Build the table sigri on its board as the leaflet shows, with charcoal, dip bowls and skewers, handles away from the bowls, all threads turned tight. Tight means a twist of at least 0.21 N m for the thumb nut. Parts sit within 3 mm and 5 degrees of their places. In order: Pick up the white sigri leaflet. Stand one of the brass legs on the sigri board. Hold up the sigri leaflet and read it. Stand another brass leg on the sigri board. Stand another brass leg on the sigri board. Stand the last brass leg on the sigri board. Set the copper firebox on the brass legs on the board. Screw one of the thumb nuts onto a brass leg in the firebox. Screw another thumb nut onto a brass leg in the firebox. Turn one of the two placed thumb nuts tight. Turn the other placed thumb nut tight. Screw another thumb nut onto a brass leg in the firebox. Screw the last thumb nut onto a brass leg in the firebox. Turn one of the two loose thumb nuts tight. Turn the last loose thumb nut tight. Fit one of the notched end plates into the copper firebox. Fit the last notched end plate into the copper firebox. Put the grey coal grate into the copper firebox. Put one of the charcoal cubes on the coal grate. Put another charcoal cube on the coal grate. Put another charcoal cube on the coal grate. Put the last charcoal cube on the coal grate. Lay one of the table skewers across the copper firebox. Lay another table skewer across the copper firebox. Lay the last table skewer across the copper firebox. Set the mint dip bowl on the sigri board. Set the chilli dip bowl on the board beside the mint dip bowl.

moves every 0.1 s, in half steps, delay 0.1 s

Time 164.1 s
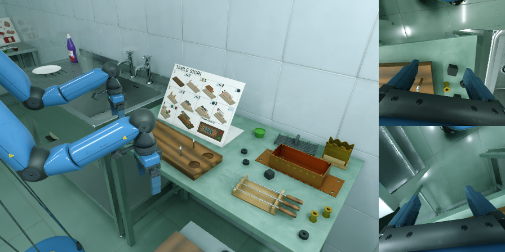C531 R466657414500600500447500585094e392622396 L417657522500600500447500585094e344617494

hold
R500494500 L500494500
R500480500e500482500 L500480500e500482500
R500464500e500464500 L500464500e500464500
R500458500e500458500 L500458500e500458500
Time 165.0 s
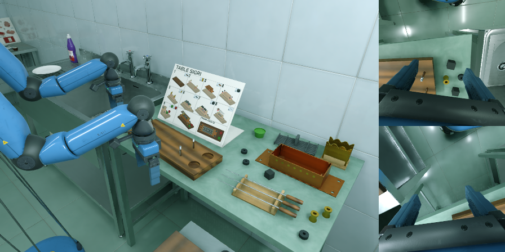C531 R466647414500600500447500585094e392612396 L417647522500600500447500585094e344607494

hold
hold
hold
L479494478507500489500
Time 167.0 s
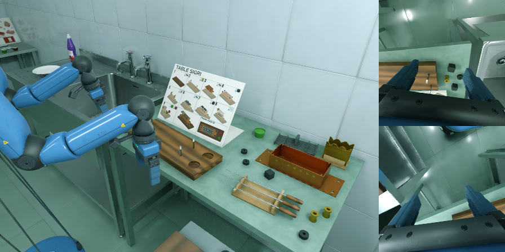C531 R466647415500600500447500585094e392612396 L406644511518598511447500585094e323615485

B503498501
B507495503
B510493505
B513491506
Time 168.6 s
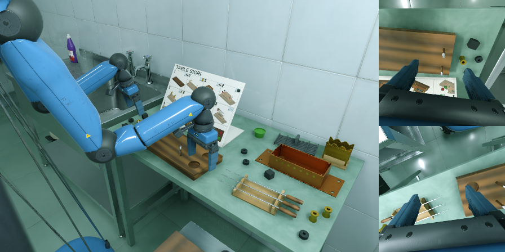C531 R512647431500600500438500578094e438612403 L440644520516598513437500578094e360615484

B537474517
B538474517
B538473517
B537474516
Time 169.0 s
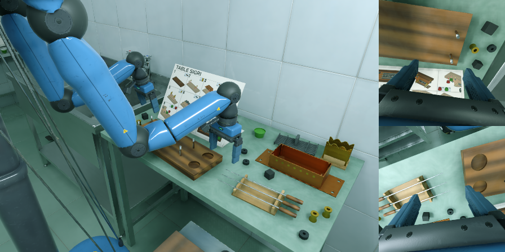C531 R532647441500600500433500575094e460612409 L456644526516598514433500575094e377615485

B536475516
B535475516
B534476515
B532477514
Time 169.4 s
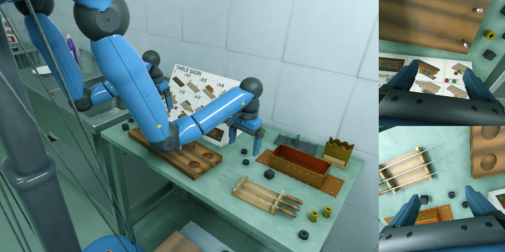C531 R551647451500600500430500571094e480612415 L470644531515598515430500571094e394615487

B530479514
B528480513
B526482512
B524483511
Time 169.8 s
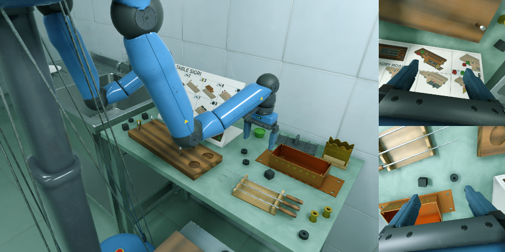C531 R566647459500600500427500568094e497612421 L482644537514598516427500568094e408615490

B521485509
B518487508
B514490507
B511492505
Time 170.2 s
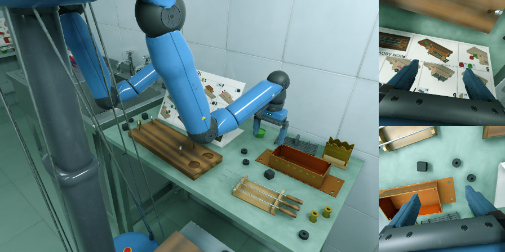C531 R576647466500600500425500566094e509612426 L490644541514598516425500566094e417615492

B508494503
B506496502
hold
hold
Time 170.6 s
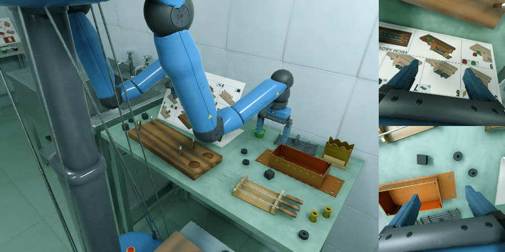C531 R579647468500600500424500565094e514612428 L492644542514598516424500565094e421615493

hold
hold
R516486518505512495492 L473498483
R536472540513526491477 L448496469
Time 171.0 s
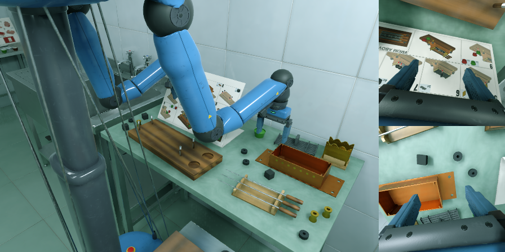C531 R579647469500600501425500567094e514612428 L492643542514598516424500565094e421615493

R554472558516536485500 L430494458
R567478572519546480462 L419494451
R572480577518552476500 L416496449
R569478579516554475460 L418496449
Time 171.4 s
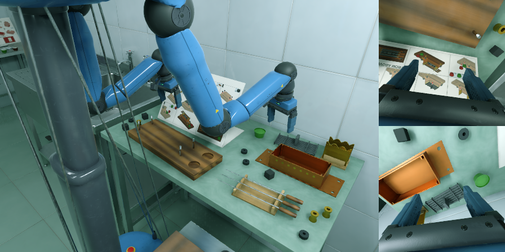C531 R592641483515598511449498586080e519609433 L475642532514598516424500565094e408617484

R556476584512556478472 L428496456
R538476590508558485482 L443496465
R510476593505558497500 L467498482
R485474593502558507500 L489500495
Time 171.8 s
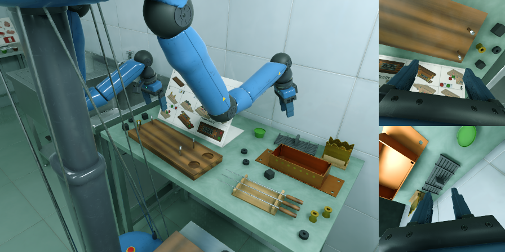C531 R603636501531595507490496599040e525602444 L461641523514598516424500565094e392615474

R464474590503556513500
R450472587505552520500
R445472583509550521500
R444472585511550521500
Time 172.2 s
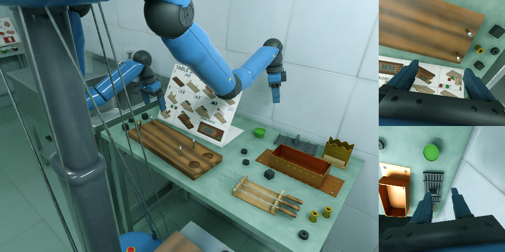C531 R594630522521598499532494594040e530590461 L460641523514598516424500565094e391615473

R442472585513550522500
R439470582513548524500
R431470574510544527500
R425468562509538531500
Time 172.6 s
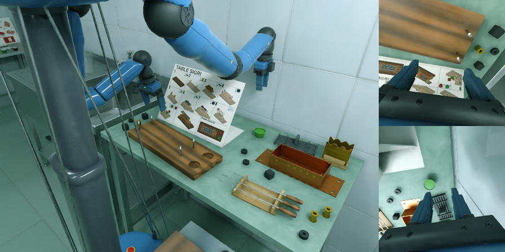C531 R581624540503600502566496575040e532577473 L460641523514598516424500565094e391615473

R421468547508528533500
R422468534506520534500
R424470523506514536500
R428472515506508536500
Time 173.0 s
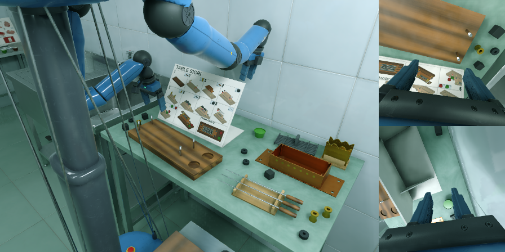C531 R563617550479597508579512560040e532570479 L460641523514598516424500565094e391615473

R429474512506504536500
R429472512506502534500
R429472512506500534500
R429472512506500534500
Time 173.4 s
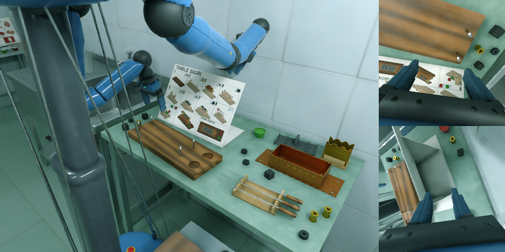C531 R547611553455588513575530559040e531571479 L460641523514598516424500565094e391615473

R429474512508498533500
R429476512510498533500
R430484510510498533500
R434496511509496529500
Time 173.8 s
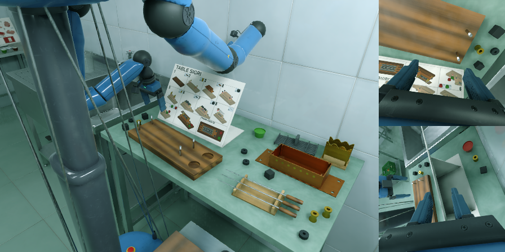C531 R531606556434573517565544562040e529573478 L460641523514598516424500565094e391615473

R453522507507496520500
R474542504505498514500
R487534501
hold
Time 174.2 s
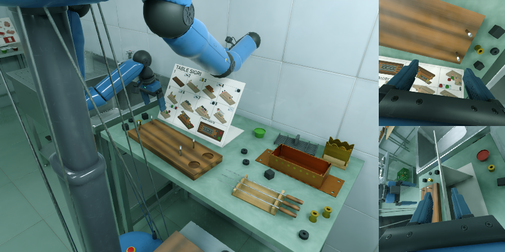C531 R522611557424562519557550565040e526577477 L460641523514598516424500565094e391615473

hold
hold
hold
hold
hold
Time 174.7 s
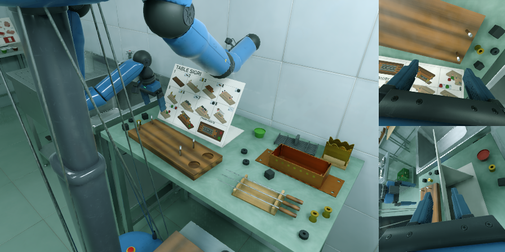C531 R522612557424562519557550565040e526577477 L460641523514598516424500565094e391615473

L502500500
hold
hold
L500500500
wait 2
R485512504
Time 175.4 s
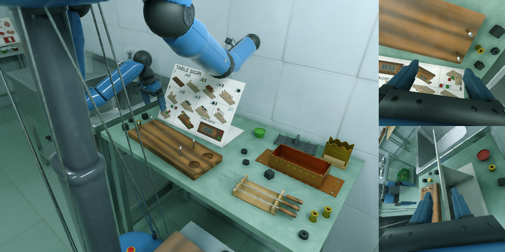C531 R522612557424562519557550565040e526577477 L461642523514598516424500565094e391615473

R471524509
R465530510
R467526510
R480516505
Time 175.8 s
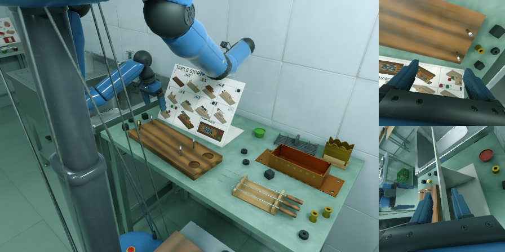C531 R516617559424562519557550565040e523579477 L461642523514598516424500565094e391615473

hold
hold
R500500498502500500460
hold
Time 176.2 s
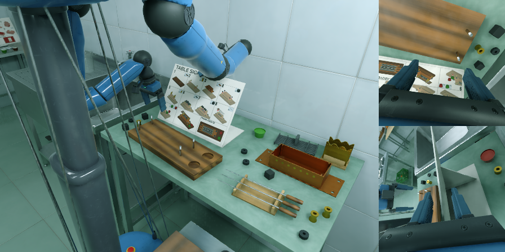C531 R514618560424562519557550565040e522579478 L461642523514598516424500565094e391615473

hold
hold
hold
hold
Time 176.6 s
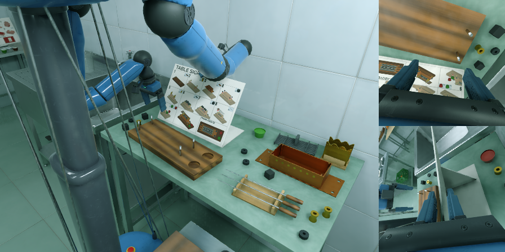C531 R514618560424562519557550566018e522580477 L461642523514598516424500565094e391615473

hold
hold
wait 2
R500484500
R500470500
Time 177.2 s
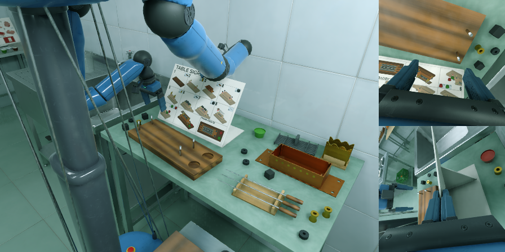C531 R514618560424562519557550566007e522580477 L461642523514598516424500565094e391615473

R500464500
R500464500
R500476500498500501500
hold
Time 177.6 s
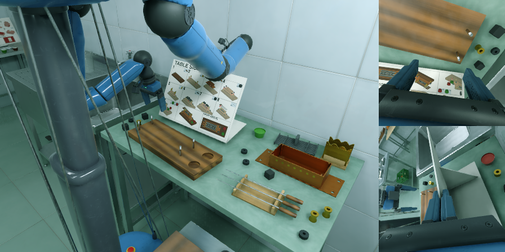C531 R514611560424562519557549566007e522580477 L461642523514598516424500565094e391615473

hold
R502474499500502502500
R509450496500504502500
R522442493500510500500
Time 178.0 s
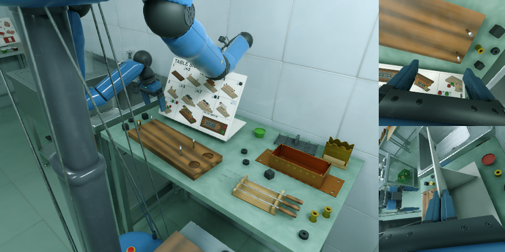C531 R514609560424561520557550565007e522579478 L461642523514598516424500565094e391615473

R533442492500516500500
R539446491500516502500
R539456491500516502500
R522474495
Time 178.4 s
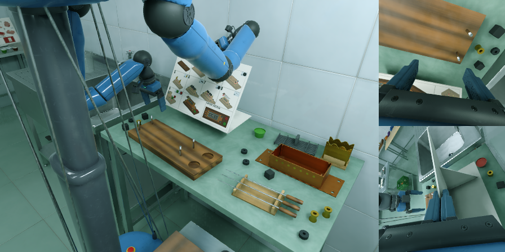C531 R521596558426562527564550559007e525580476 L461642523514598516424500565094e391615473

R505492497500502500500
hold
hold
hold
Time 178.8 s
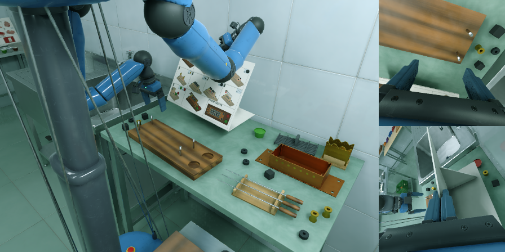C531 R524593558428562531566550556007e526580475 L461642523514598516424500565094e391615473

hold
hold
hold
hold
